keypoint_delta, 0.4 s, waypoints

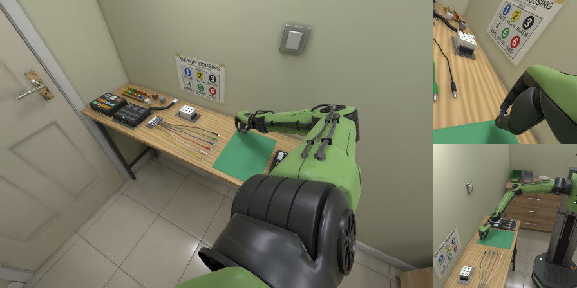R 109 624 672, -14 96 26, -36 -29 89, 3, tips 15 35 124, 16 61 125, 7 45 63, -10 43 56. Head -55 48. Camera 1480, 0 74 67, 100 0 0

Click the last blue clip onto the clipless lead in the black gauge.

R498500472503504461493512446t501509497i502490497r500500500
